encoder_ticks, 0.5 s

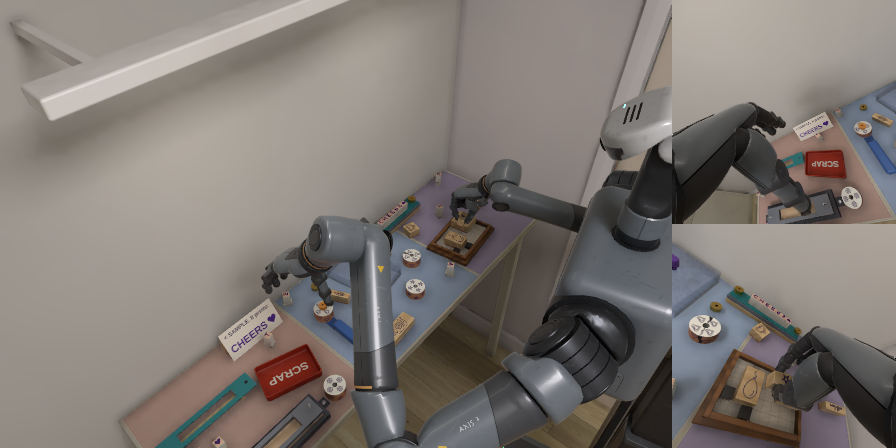R joints -18 38 1 130 18 -74 35, 451 -382 116, 1 0 -100, 96 -28 1, 5, tips 16 30 123, 25 59 124, 6 45 64, -14 42 56. L joints 36 56 -12 126 52 -101 45, 555 244 362, 0 0 -100, -100 0 0, 96, tips 17 13 122, 29 -106 123, 6 -107 125, -18 -107 121. Torso joints 720. Base. Camera 108 711 1077, 45 -60 -66, -84 -54 -8
1844,2479,2062,3529,2249,1203,2444,5,16,30,123,25,59,124,6,45,64,-14,42,56,2459,2686,1913,3478,2635,897,2562,96,17,13,122,29,-106,123,6,-107,125,-18,-107,121,720,0,0,2048

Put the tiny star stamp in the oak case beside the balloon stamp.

1792,2427,1959,3572,2103,1200,2522,0,19,42,120,24,47,120,6,45,64,-13,42,56,2459,2686,1912,3477,2635,898,2562,96,17,13,122,29,-106,123,6,-107,125,-18,-107,121,720,0,0,2048
